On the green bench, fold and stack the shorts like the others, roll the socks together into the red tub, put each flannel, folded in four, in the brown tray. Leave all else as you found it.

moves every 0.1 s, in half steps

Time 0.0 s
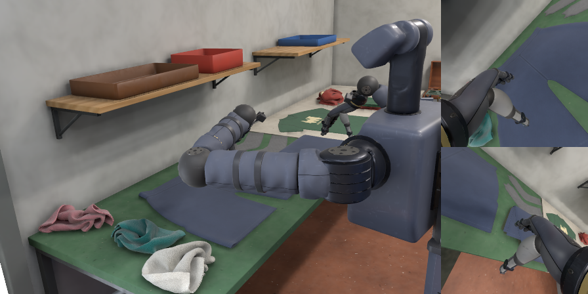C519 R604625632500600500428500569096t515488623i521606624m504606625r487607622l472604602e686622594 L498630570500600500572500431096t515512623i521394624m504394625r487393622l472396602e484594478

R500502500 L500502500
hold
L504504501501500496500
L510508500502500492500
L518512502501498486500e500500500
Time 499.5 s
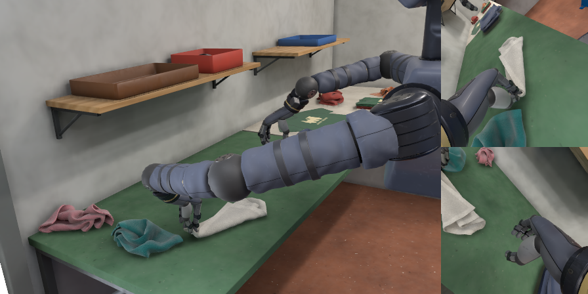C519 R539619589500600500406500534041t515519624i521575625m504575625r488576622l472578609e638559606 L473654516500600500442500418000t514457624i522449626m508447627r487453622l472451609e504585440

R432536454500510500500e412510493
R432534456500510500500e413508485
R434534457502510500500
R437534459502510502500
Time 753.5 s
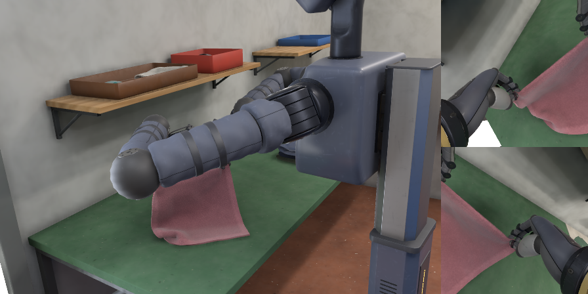C519 R497623562500600500433500575000t516546621i523559627m505557626r487549622l472551609e554568612 L450623531500600500543500410000t514451620i523444625m504442626r488450622l473448610e460576428

R528476539500478498500e558468544 L549474503500482500500
R524478538500478498500 L547478502500484500500e492492517
R521480535500480500500 L545482502498484500500
R519482533500480500500e560494532 L543482501498482500500
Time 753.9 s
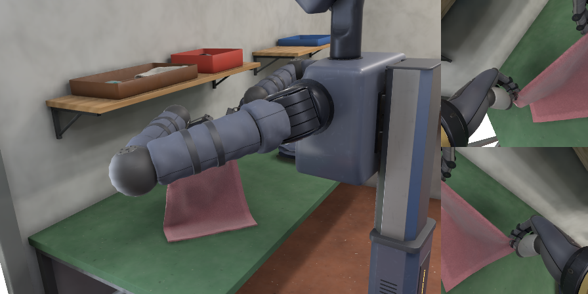C519 R502617569501600500422500563000t516546621i523559627m505557626r487549622l472551609e566563621 L460618532500600500554500416000t513451620i523444625m504442626r488450622l473448610e459575431

R518486531500480500500 L543484501500482500500
R514488530500482500500m500486493 L541486501500484500500
R512488529500484500500 L539488500498484500500
R510488527500484500500 L537490500498486500500
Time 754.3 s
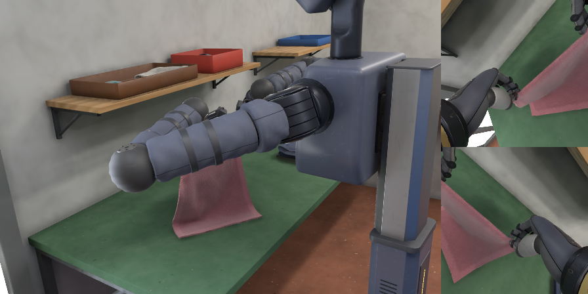C519 R505614575501600500414501552000t516546621i523559627m503556625r487549622l472551609e577562626 L469614532501600500564500423000t513451620i523444625m504442626r488450622l473448610e457576437

R510490527500484500500i496470486r500499500 L537490500500486500500
R509492525502486500500t505534478 L533492499500486500500
R505496515 L521496499
R501500506500498500500m502486493l500499500
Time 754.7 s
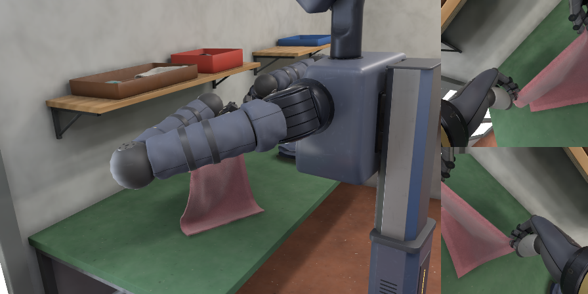C519 R507612579500600500410500543000t516546621i522560627m503556625r487548622l472551609e585561628 L476612533501600501570500428000t513451620i523444625m504442626r488450622l473448610e456577443

hold
hold
hold
R499498504 L498498500
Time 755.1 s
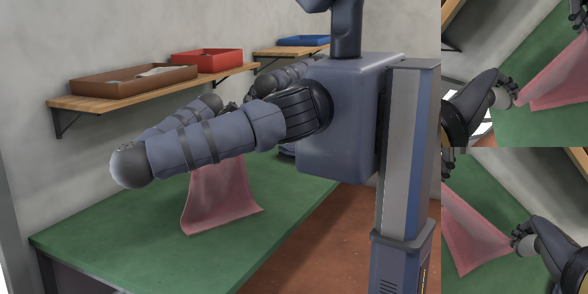C519 R507612579501600500410501543000t516546621i522560627m502555625r487548622l472550609e585561628 L476612533501600500570500428000t513451620i523444625m504442626r488450622l473448610e456577443

R499486504e500478500 L498486500e499474504
R497470503e500460500 L498470498e500460502
R497458503e500450500 L498458498e500452502
R500448502e500448500 L501450496e497448503
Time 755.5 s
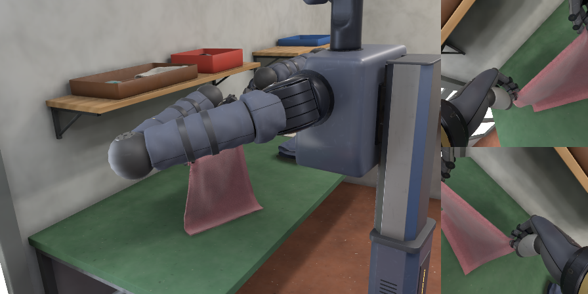C519 R507606579501600500410501543000t516546621i522560627m502555625r487548622l472550609e585555628 L476606533501600500570500428000t513451620i523444625m504442626r488450622l473448610e455571443

R499458504e500456500 L500458498e497454503
R499466504e500462500 L498466498e500460502
R499470504e500462500 L498470500e500460502
R499466504e500458500 L498466498e500458502
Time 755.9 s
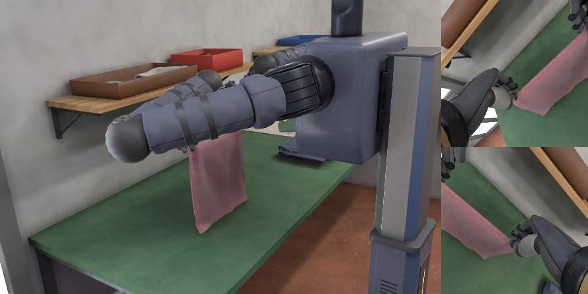C519 R507597579500600500410500543000t516546621i522560627m502555625r487548622l472550609e585546628 L476598533501600500570500428000t513451620i523444625m504442626r488450622l473448610e455562444

R500470502e500460500 L498468498e500460502
R500470502e500462500 L498468498e500460502
R499470504e500462500 L498470498e500460502
R497472503e500464500 L498472498e500462500
